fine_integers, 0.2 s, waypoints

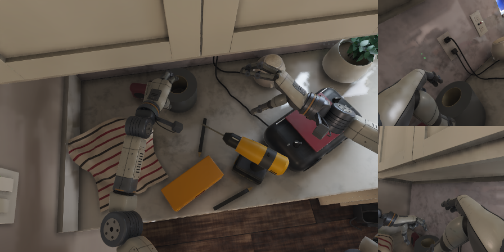R 535 -111 1225, 37 77 -52, 75 8 65, 96, tips 15 -12 123, 21 106 124, 4 106 125, -13 107 122, -28 104 102. L 678 88 1071, 37 -31 -88, -77 42 -47, 82, tips 15 2 124, 24 -95 126, 6 -96 125, -10 -40 66, -21 -39 60. Camera 258 119 1833, 35 -7 -93, -27 -96 -3
53466,-11120,122521,-14268,-22171,-14691,9600,1495,-1203,12307,2111,10565,12424,396,10633,12532,-1254,10669,12162,-2815,10436,10223,67841,8841,107135,-14472,24981,-6965,8216,1500,167,12439,2389,-9542,12562,585,-9555,12529,-987,-4004,6632,-2139,-3899,5987

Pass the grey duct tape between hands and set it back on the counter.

53574,-11158,122205,-14023,-22403,-14690,9600,1492,-1200,12307,2112,10562,12425,393,10631,12533,-1256,10666,12164,-2816,10434,10224,68822,8079,105893,-14413,24968,-7033,8244,1516,169,12438,2386,-9540,12548,585,-9573,12529,-1022,-4010,6650,-2112,-3936,5972
